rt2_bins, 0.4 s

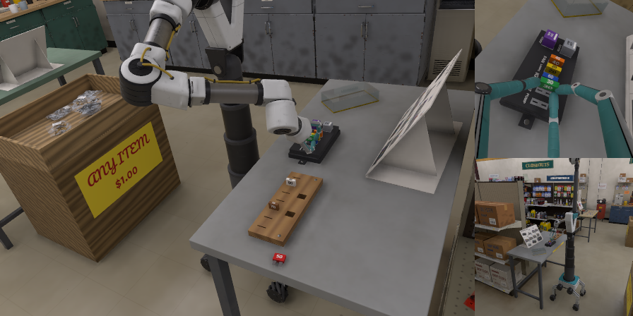R 415 -159 949, -5 74 -67, 99 -2 -10, 18, tips 0 -30 199, 5 6 200, -8 4 200. Base. Camera 884 -1143 1636, -52 65 -55, 83 54 -15

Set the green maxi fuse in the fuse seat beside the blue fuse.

0 128 128 122 125 129 123 250 128 128 128 128 128 128 128 128 128 128 128 128
